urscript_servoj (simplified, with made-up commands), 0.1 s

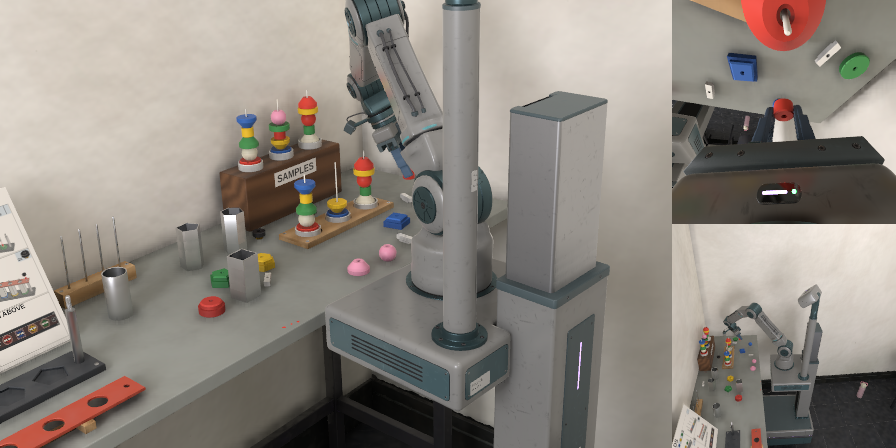R joints 14 36 -22 97 -11 61 -55, 438 -314 113, -37 -21 -90, 47 -88 1, 27. Torso joints 499. Base. Camera -842 1128 789, 67 -63 -39, -70 -71 -5
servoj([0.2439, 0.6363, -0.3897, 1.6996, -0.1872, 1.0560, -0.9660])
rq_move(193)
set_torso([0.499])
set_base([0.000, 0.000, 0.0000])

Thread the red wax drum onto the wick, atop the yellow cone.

servoj([0.1616, 0.5980, -0.3733, 1.6868, -0.1782, 1.1398, -0.8936])
rq_move(255)
